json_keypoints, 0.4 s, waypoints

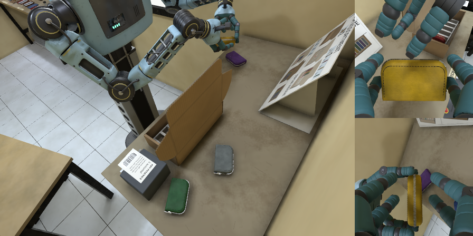R 402 235 229, 20 79 -58, 36 -61 -71, 44, tips 19 -30 131, 19 30 131, -19 30 131, -19 -30 131. L 370 265 201, 44 -74 -51, -86 -51 0, 87, tips 19 53 133, 19 -50 134, -19 -54 133, -19 55 132. Base. Camera 770 -396 659, -49 39 -78, 75 64 -16
{"right": {"points": [378.3, 139.9, 298.3, 390.5, 254.4, 251.8, 413.6, 215.6, 206.4], "thumb": [18.6, -30.0, 131.1], "index": [18.6, 30.3, 130.8], "middle": [-18.6, 30.1, 131.3], "ring": [-18.6, -30.0, 131.5]}, "left": {"points": [317.2, 353.8, 262.6, 323.7, 238.1, 200.9, 415.5, 292.3, 200.9], "thumb": [18.6, 53.1, 132.8], "index": [18.6, -49.8, 133.7], "middle": [-18.6, -54.4, 132.5], "ring": [-18.6, 54.8, 132.3]}, "base": [0.0, 0.0, 0.000]}

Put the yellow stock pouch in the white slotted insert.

{"right": {"points": [366.7, 155.7, 275.8, 384.0, 261.7, 219.2, 396.9, 240.0, 193.9], "thumb": [18.6, -16.6, 131.1], "index": [18.6, 14.4, 130.9], "middle": [-18.6, 14.2, 131.3], "ring": [-18.6, -18.4, 131.6]}, "left": {"points": [317.0, 354.3, 262.7, 323.8, 238.9, 200.4, 415.7, 293.1, 201.5], "thumb": [18.6, 53.8, 132.5], "index": [18.6, -50.0, 133.7], "middle": [-18.6, -48.2, 133.2], "ring": [-18.6, 49.1, 133.1]}, "base": [-0.2, 0.1, 0.000]}
